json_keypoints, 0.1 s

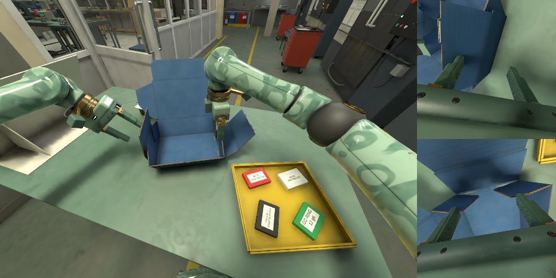R 569 -33 101, 0 -1 -100, -99 -14 0, 97. L 529 258 117, 9 -61 -79, -11 78 -62, 75. Base. Head 0 46. Camera 182 0 440, 69 0 -72, 0 -100 0
{"right": {"points": [569.4, -31.9, 221.4, 627.2, -24.5, 101.2, 511.2, -41.1, 101.6]}, "left": {"points": [518.1, 331.0, 211.4, 523.3, 294.9, 87.5, 533.7, 220.6, 146.1]}, "base": [0.0, 0.0, 0.000], "head": [-0.001, 0.803]}

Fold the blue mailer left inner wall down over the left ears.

{"right": {"points": [570.2, -32.1, 216.9, 627.4, -24.8, 96.4, 511.0, -41.2, 97.5]}, "left": {"points": [520.2, 318.1, 208.6, 525.0, 283.3, 84.4, 535.2, 208.4, 142.3]}, "base": [0.0, -0.1, 0.000], "head": [0.001, 0.803]}
